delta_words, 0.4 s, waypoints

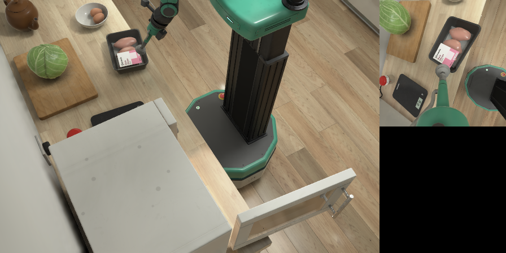R -196 1274 1154, -46 89 3, 60 29 75, 40. Camera 1404, 0 85 53, 100 0 0

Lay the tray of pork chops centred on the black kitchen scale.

R left 52 down 32 away 81 tipnear 1 tipright 9
